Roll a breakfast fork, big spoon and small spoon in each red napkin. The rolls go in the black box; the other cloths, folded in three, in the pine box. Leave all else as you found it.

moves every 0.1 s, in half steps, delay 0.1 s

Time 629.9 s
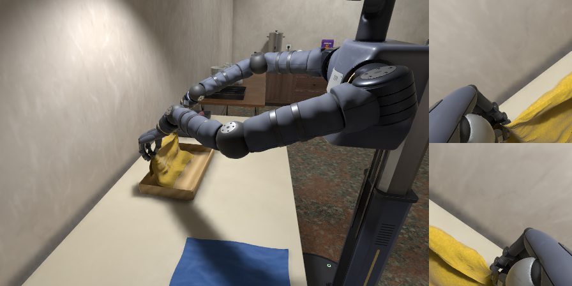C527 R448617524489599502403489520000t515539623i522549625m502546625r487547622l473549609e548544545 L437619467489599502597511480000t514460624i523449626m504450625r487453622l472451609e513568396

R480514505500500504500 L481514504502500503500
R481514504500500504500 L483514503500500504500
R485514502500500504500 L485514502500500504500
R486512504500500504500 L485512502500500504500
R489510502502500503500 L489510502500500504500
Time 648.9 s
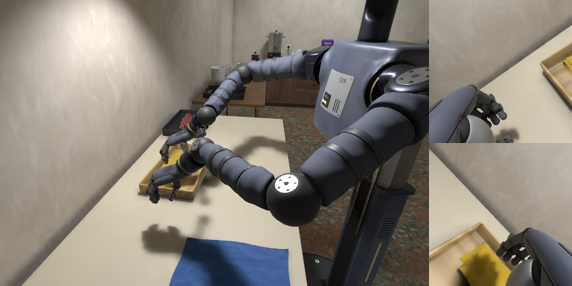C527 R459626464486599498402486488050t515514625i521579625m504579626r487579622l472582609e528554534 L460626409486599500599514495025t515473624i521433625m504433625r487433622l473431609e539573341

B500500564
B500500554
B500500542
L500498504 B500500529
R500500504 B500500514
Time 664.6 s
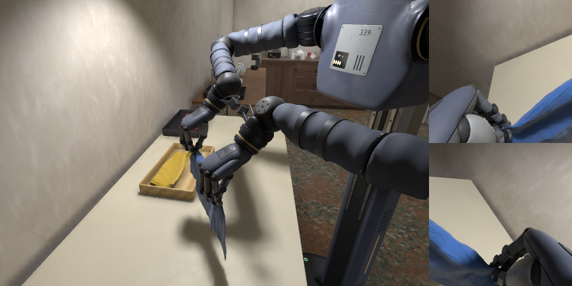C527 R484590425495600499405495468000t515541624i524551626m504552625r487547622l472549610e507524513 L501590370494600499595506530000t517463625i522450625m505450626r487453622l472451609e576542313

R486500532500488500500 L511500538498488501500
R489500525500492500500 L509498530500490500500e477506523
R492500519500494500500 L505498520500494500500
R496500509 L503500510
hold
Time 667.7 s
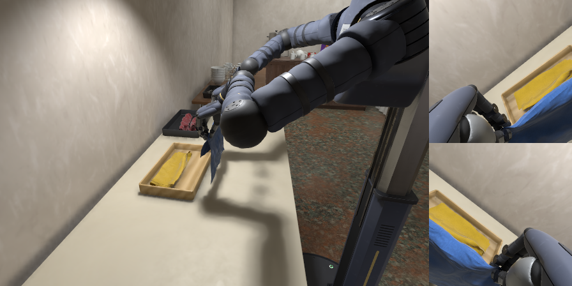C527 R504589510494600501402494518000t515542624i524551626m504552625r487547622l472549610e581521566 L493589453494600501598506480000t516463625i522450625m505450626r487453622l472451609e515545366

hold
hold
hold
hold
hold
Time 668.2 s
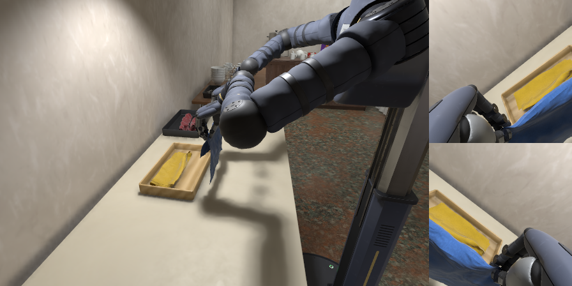C527 R504590509494600501402494518000t515542624i524552626m504552625r487547622l472549610e581521566 L493590453494600502598506480000t516463625i522450625m505450626r487453622l472451609e515545366

hold
hold
hold
R500500500
hold
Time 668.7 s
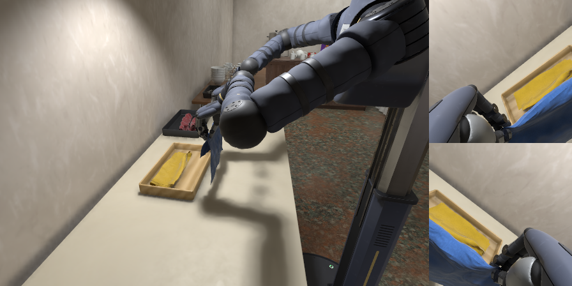C527 R504589509494600501402494518000t515542624i524552626m504552625r487547622l472549610e581521566 L493590453494600502598506480000t516463625i522450625m505450626r487453622l472451609e515545366

hold
hold
hold
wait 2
R499504503 L498504501
R498508504 L495508503
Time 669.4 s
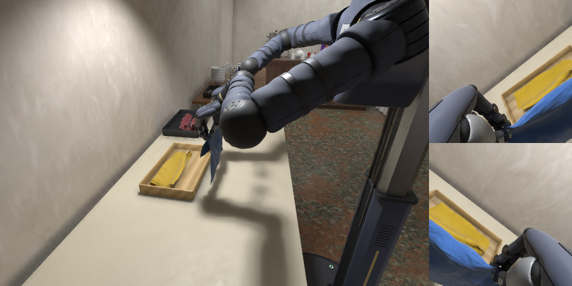C527 R504590509494600501402494518000t515542624i524552626m504552625r487547622l472549610e581521566 L493590453494600502598506480000t516463625i522450625m505450626r487453622l472451609e515545366

R494514506 L493514504
R491516508 L490516506
R489518509 L486520508
R487520510 L484520508
R485520509 L484520508500502500500
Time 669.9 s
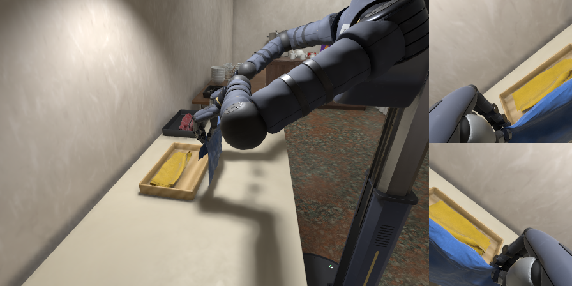C527 R502594511494600501402494518000t515542624i524552626m504552625r487547622l472549610e580523565 L490594455494600501598506480000t516463625i522450625m505450626r487453622l472451609e515547367

R484518508 L483520506
R482516509 L483518506
R479516508 L481516507
R479514508500502500500 L478514506
R478512506 L478514506
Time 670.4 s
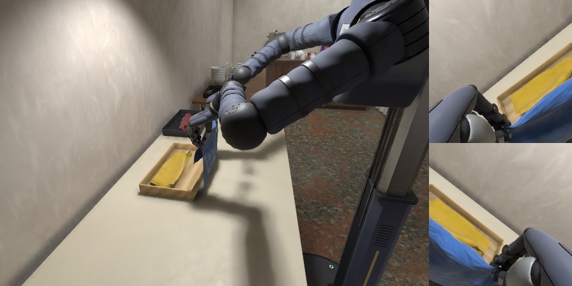C527 R497599513494600501402494518000t515542624i524552626m504552625r487547622l472549610e578525564 L485598457494600501598506479000t516463625i522450625m505450626r487453622l472451609e515548369

R476512507 L477512505
R475510508 L474512504
R474510507 L474512504e495494510
R475512506e482500490 L475512506
R476514507 L475512506
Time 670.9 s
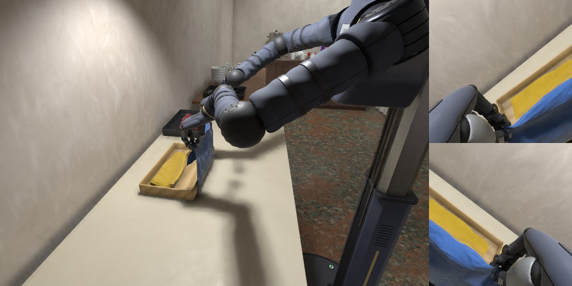C527 R491602515494600501402494519000t515542624i524552626m504552625r487547622l472549610e575526561 L479602458494600501598506479000t516463625i522450625m505450626r487453622l472451609e515548371

R476512507501500502500 L475512506
R478512506 L476512503
R477514505 L477514505
R477514505 L477516505
R478516506 L477516505
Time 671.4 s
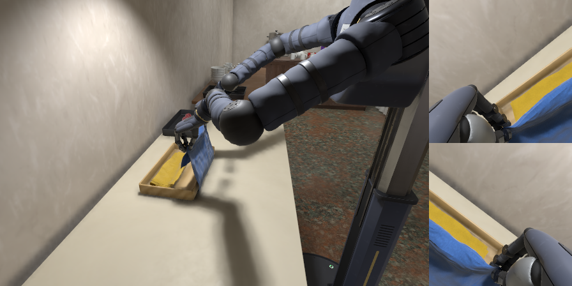C527 R485605516494600501402494519000t515542624i524552626m504552625r487547622l472549610e571528558 L473605460494600501598506479000t516463625i522450625m505450626r487453622l472451609e515548374

R480516505 L478516502
R480516505501500502500 L478516502499500503500
R480514505 L479516503
R480514505 L479516503
R478516506 L479516503
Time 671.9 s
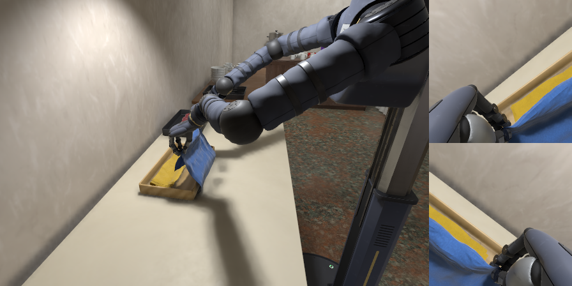C527 R479610517493600502402493519000t515542624i524552626m504552625r487547622l472549610e567530555 L467610461493600501598507479000t516463625i522450625m505450626r487453622l472451609e515549377

R478516506499500503500 L479516503501500502500
R480516505 L479516503
R480516505501500502500e485504486 L479516503
R480516505501500502500 L479518503501500502500
R479514503 L478518502
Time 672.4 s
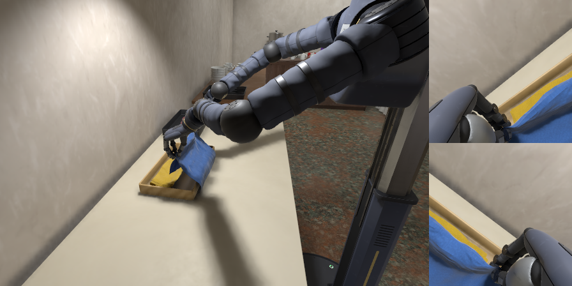C527 R473614519492600502402492518000t515542624i524552626m504552625r487547622l472549610e564532552 L462614462493600502598508479000t516463625i522450625m505450626r487453622l472451609e515550381

R481516504501500502500 L480518502499500503500
R480516505 L480516502
R481516504500500504500 L480516502500500504500e499498514
R481516504 L480516502
R484516505 L480514502
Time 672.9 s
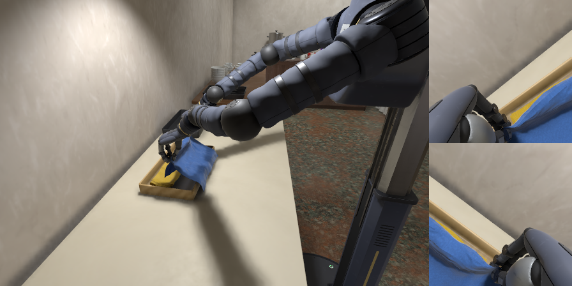C527 R468618519490599502402490518000t515542624i524552626m504552625r487547622l472549610e561535547 L456618463490599502597510479000t516463625i522450625m505450626r487453622l472451609e516550385

R483512503501500502500 L482514501501498502500
R488510503502500503500 L487510501502498503500
R492506502 L491508501
R497504502
hold
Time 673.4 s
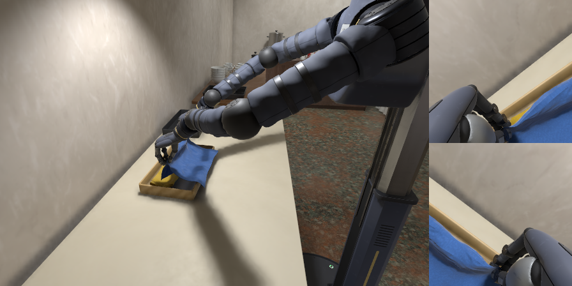C527 R464621520488599502402488518000t515542624i524552626m504552625r487547622l472549610e559538544 L453621464489599503597512480000t516463625i522450625m505450626r487453622l472451609e516551388

hold
hold
hold
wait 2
R504502500 L503502498
R507504500499500503500 L508504498499500503500
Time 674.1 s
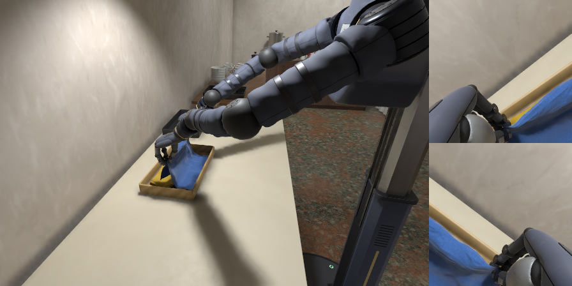C527 R464621520488599502402488518000t515542624i524552626m504552625r487547622l472549610e559538544 L453621464488599503597512480000t516463625i522450625m505450626r487453622l472451609e516551388

R511506498 L512508497
R515508498500500504500 L514508496500500504500
R519510496 L519510496
R521512497502500503500 L520512495500502504500
R521512497501500506500 L521512497501502506500
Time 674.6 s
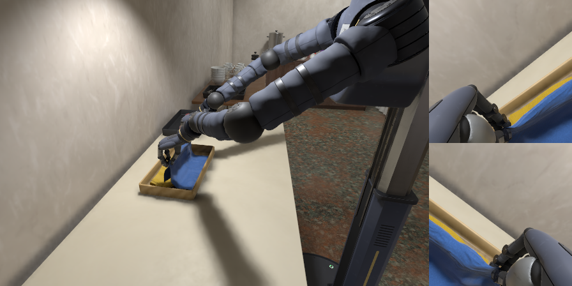C527 R467624520486599503403486518000t515542624i524552626m504552625r487547622l472549610e562540545 L456623463486599503597514480000t516463625i522450625m505450626r487453622l472451609e518553386

R521512497501500506500 L520512495501500506500
R521510497501500506500e517512509 L522512494501500506500
R521510497501500506500e519512508 L522512494501500506500
R521512497501500509500e520516506 L520510495502500508500
R521510497501500509500 L520510495502500508500
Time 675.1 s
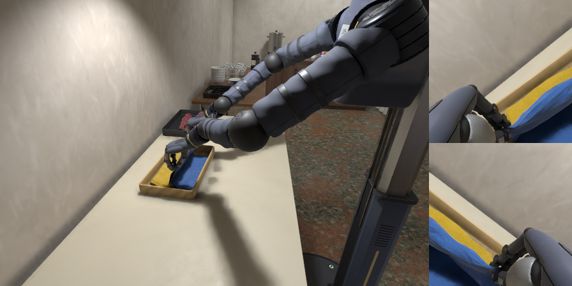C527 R473626519481598504404480518000t515542624i524551626m504552625r487547622l472549610e567544548 L461626462480598504596520480000t516463625i522450625m505450626r487453622l472451609e520557383

R521510497502500508500 L520510495502500508500
R521510497502500508500 L520510495502500508500
R519512496501500509500 L520512495501500509500e509508495
R519514496501500509500 L517514494501500509500e507508496
R519514496502500511500 L517514497501500509500
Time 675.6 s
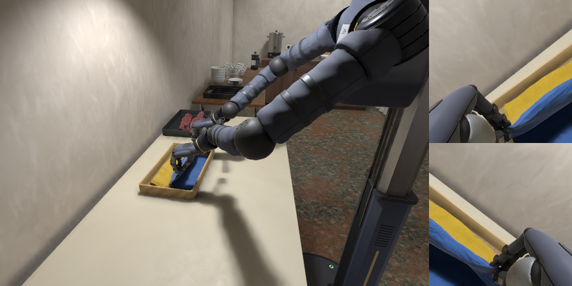C527 R478629518473596505406472518000t515542624i524551626m504552625r487547622l472549610e573549549 L466629461473596506594528480000t516463625i522450625m505450626r487453622l472451609e523560380

R520516498502500511500 L519516496501500509500
R518516499502500511500 L517514497503500510500
R515516498502500511500 L517516497503500510500
R515516498503500510500 L514518496502500511500
R513518499503500510500 L514518496502500511500
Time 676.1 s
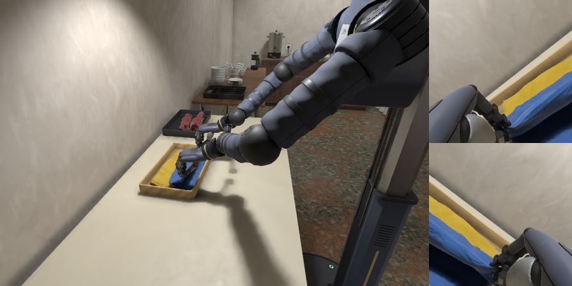C527 R482633517464593507409463517000t515542624i524551626m504552625r487547622l472549610e579555548 L470633460465593508591536481000t516463625i522450625m505450626r487453622l472451609e526564380

R512520497502500511500 L511518496502500511500
R511518498502500511500 L510518497502500511500
R510516497501500509500 L510518497502500511500
R508516498501500509500 L508516498502500508500
R506512499502500508500 L505514497501500506500
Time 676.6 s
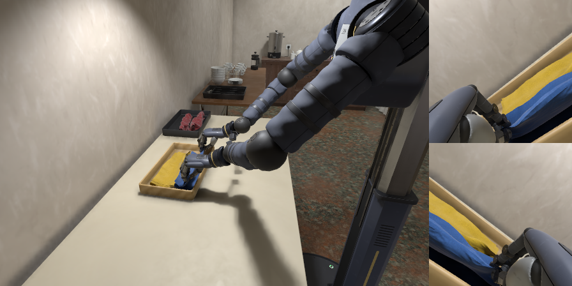C527 R485638516456589508412455516000t515542624i524551626m504552625r487547622l472549610e583560545 L473638460456589509587545481000t516463625i522450625m505450626r487453622l472451609e531568381

R504510500500500504500 L503510498500500504500
R502504499499500503500
hold
R500500500
hold
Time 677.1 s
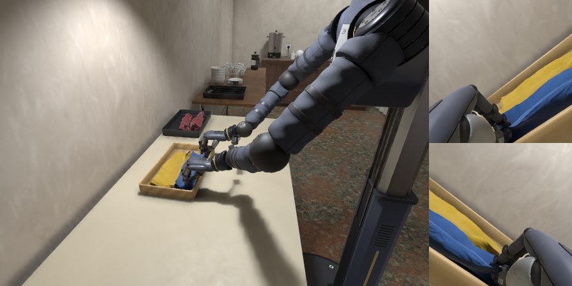C527 R485640516452587509414452516000t515542624i524551626m504552625r487547622l472549610e584563544 L474640460453588510586548482000t516463625i522450625m505450626r487453622l472451609e532569382

L501500497
R503500501 L502500499501500502500
L503502498
R505502501501500502500 L506502499
R506502499 L508502498501500502500m500509496
R509504499501500502500 L508504498
R509504499502500503500 L508506498499500503500m500509495
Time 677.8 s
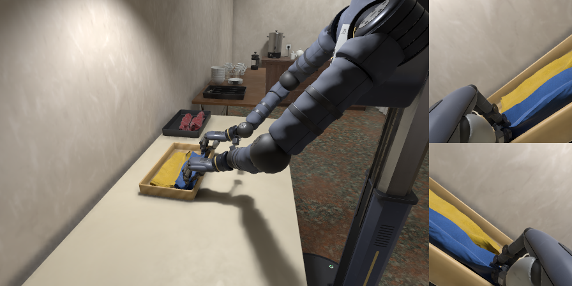C527 R486640516452587509414451516000t515542624i524551626m504552625r487547622l472549610e585563544 L474640459452587510585549482000t516463625i522450625m505450626r487453622l472451609e533570381

R506504499 L510508497499500503500
R506506499499500503500 L510508497m500509495
R506506499 L508510498501500502500
R506508499
L503510498
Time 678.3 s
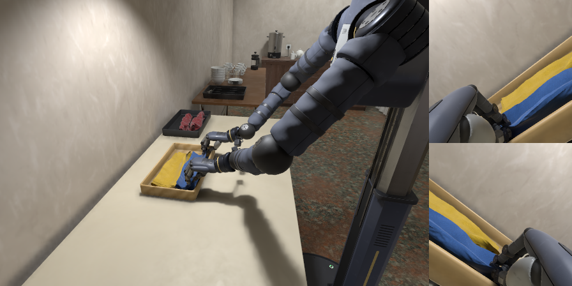C527 R488640515450586509416449516000t515542624i524552626m504552625r487547622l472549610e586564543 L476640459450586511584551483000t516462624i522449626m504451626r487453622l472451609e534570381

hold
hold
Lt502472487
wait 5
R500506500
R498504501t502519491i496487494m500494497r500502500l500502500 L499506498t501478491i498515494m501505497r500498500l500498500
R497504502t501505497i497498498m500501499r500508500l499506500 L497504499t500492496i499502498m501497498r500492500l499491501
R497502502t500492500i497507499m500508499r500512500l499512501 L496504500t499504500i498491501m500489500r499484502l500486501
R497500502t501489502i499509500m500509500r501509500l500511500 L496502500t498508500i496489500m500489499r500489500l500490500
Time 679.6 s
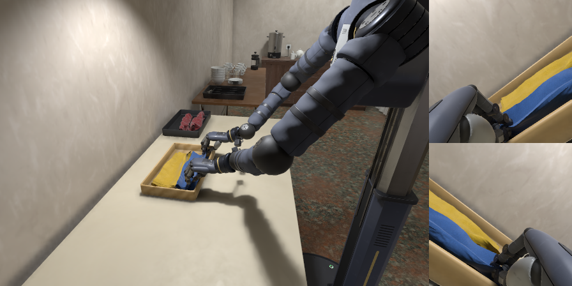C527 R488641515450586509415449516000t515543623i523553626m504553626r487549622l472551609e586564543 L476640459450586511584551482000t517460624i526450626m504449626r487451622l472448610e534570381

Rt500487502i499507499m500508500r500508500 Lt500510501i498488500m500491500r500493499
Rt500487502m500503500l501504499 Lt499510501i498491497m500496500r501498499l501497499
Rt499488502i500501500 Lt499510502i499497499m500500501
R503504498t499489501m500499500r500501500 L503502501
R505502497t499490501i500499500 L504500500t499509502m500501500
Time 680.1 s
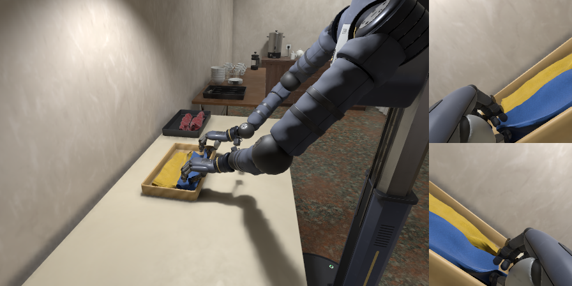C527 R487640516450586509416449516012t516535624i521562625m504562625r487562622l472563609e586563543 L475640459450586511584551483013t516465623i521437625m504438625r488438622l472437609e534570381

R508498498t499491501e500496504 L506496499
R511496498e501494506 L508492498
R511490498501500502500t499495501e505494509 L509488499t499503500
R510486497t499498501 L510484501t500497499
R511482496t499500500 L512480500t500495499e492494491
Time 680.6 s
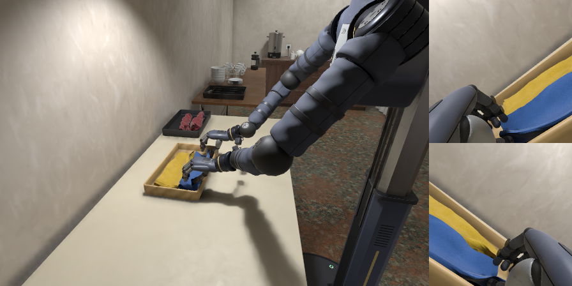C527 R488638516450586510416449516020t515526625i521561625m504562625r487562622l472563609e586562545 L477638459450586511584551482020t515474625i521438625m504439625r488438622l473436609e534570379

R512478497t500505500 L512478497t500495499
R516474495499500498500t500506499 L516476495499500498500t500497500
R519470496498500497500t501506499 L520472498498500497500
R523466495500500496500 L524466497500500496500
R527464495500500496500 L527464495500500496500
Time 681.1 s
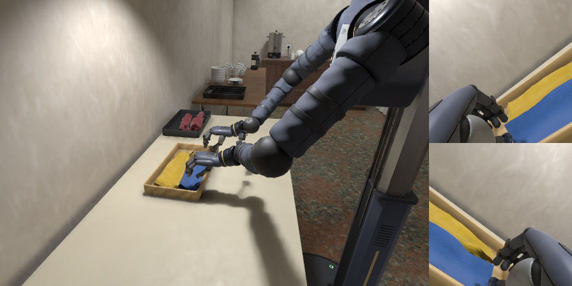C527 R492632515451586509415450516016t515531624i521561625m504562625r487562622l472563609e590559549 L481632458451586510585550482015t515468624i521438625m504439625r488438622l473436609e532569375

R527464495500500496500 L529464494500500496500
R525466494500500496500 L525468494499500494500e492490484
R519474496500500496500 L519474496e492490491
R512484497499500494500 L512484497498500497500
L506492499
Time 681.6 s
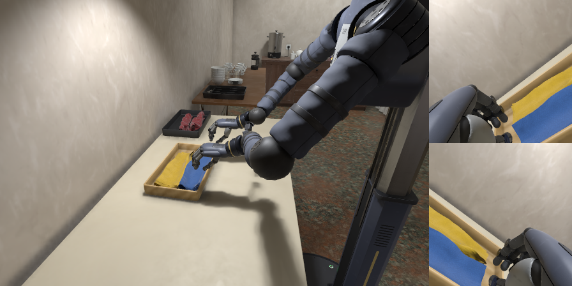C527 R499623513454588509413453516014t515532624i521561625m504562625r487562622l472563609e594554555 L487623457455589510587546482015t515468625i521438625m504439625r488438622l473436609e531567370

R502498499
hold
hold
R503498501t500495500i500505500m500505500r500505500l500506500 L502498499t500504500i500496500m500496500r500496500l500496500
R505496501t500487500i500514500m500513500r500513500l499514500 L502496496t500512500i500488500m500487500r500490500l500489500
R508494505t500479500i500521500m500517500r500519500l500519501 L504494491t500520500i500480500m500480500r500484500l500484500
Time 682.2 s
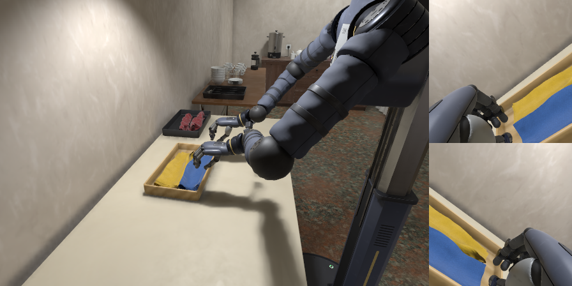C527 R500622513456589509412455517016t515531624i521562625m504562625r487563622l472565609e594553556 L488622457455589509587545481016t515469625i521438625m504438625r488437622l473435609e531566370

R510492505t500475500i500525500m500521501r500524500l499522499 L508492486t500525500i500475500m500475500r500479500l500479500
R515488505t500473500i500526500m500523501r500520501l500520497 L509488480501498497500t500527500i500474500m500474500r500473500l500478497
R519484505t500477499i500524499m500524501r500525500l502516495e509482515 L512484477t501522499i500478499m500476500r500475501l501481494
R523482507t500484498m500520499r500518499l501512494 L512482474t500517498i500487499m500483500r500481499l500485493
R524480509499500498500l500509495 L514482473t500509498i500494499r500490499
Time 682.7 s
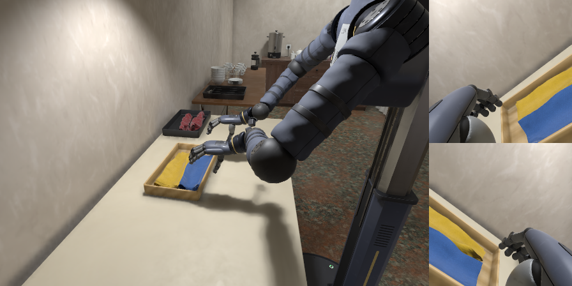C527 R503620515456589509412455517086t515496625i521599625m504595627r487595623l472596607e596551558 L490619453456590509588545482086t515503625i521402626m504402626r488404623l473405607e531565365

R524482509 L514480473i500496500r500495499l499497499
R524480509 L514480473l500499500
R525480511 L514482473499498498500l500499500
R527480510 L514480473e496488474
R526480508499498498500 L514480473
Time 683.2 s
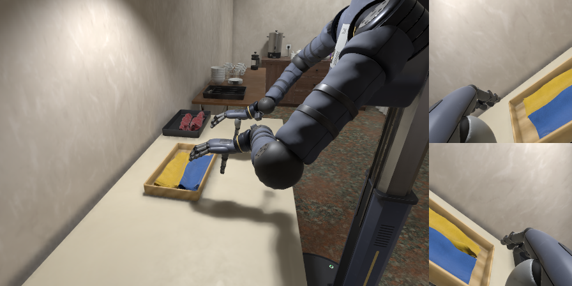C527 R510614517456590508412456517096t515488623i521606624m504607625r487607621l472602604e601546562 L494614445457590509588544483096t515512623i521395625m504394626r488393622l472396603e532563358

R524480509 L513480471
R524480509 L513482471499500498500
R526480508 L513482471
R524480509501500497500 L514480473
R522480510 L514480473
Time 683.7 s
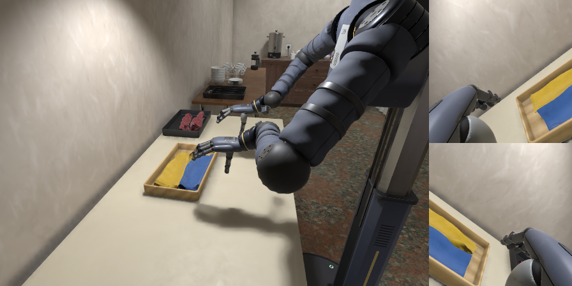C527 R517609519457590508412456516096t515488623i521606624m504607625r487607621l472602604e607541566 L497609438458590508588543483096t515512623i521396625m504394626r488393622l472396602e532560350

R522482510 L512482474499498498500
R521484508 L512484477
R518486506 L509486480
R512490504 L507490484
R509494504 L505492490
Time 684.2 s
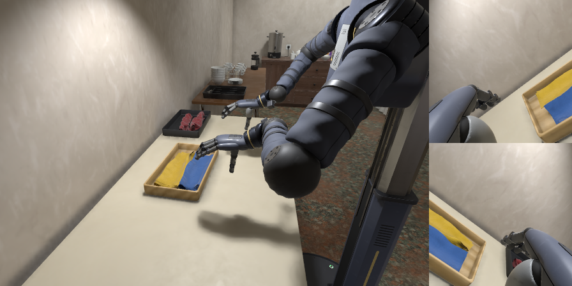C527 R522604522458590508411457516096t515488623i521606624m504607625r487607621l472602604e612535569 L501604431458591507589542483096t515512623i521396625m504394626r488393622l472396602e534558344

R507496503 L503494493502500499500
L501498497
hold
hold
hold
hold
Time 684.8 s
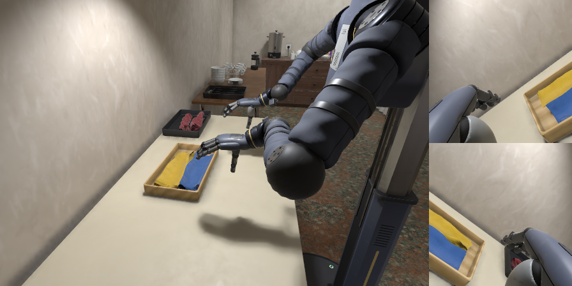C527 R524604522458590508411457516096t515488623i521606624m504607625r487607621l472602603e614534569 L502603430459591508589542484096t515512623i521396625m504394626r488393622l472396602e534557342

hold
hold
Rl500502499
hold
hold
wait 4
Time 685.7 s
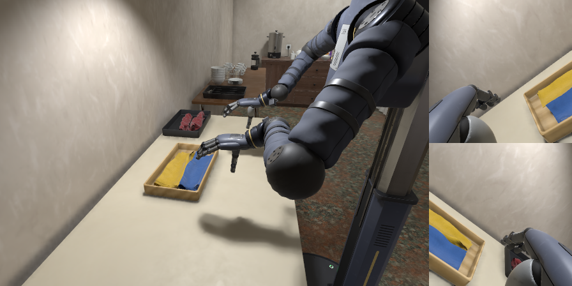C527 R524604522458590508411457516096t515488623i521606624m504607625r487607621l472604602e614534569 L502603430459591508589542484096t515512623i521396625m504394626r488393622l472396602e534557342

hold
hold
hold
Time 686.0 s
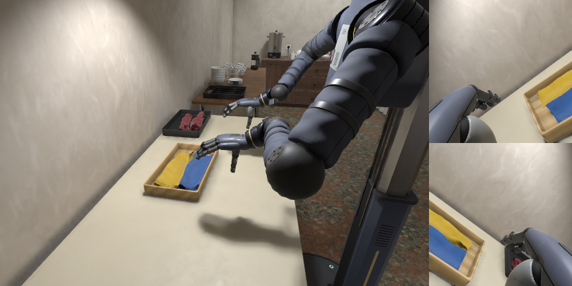C527 R524604522458590508411457516096t515488623i521606624m504607625r487607621l472604602e614534569 L502603430459591508589542484096t515512623i521396625m504394626r488393622l472396602e534557342

hold
hold
hold
hold
hold
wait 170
done
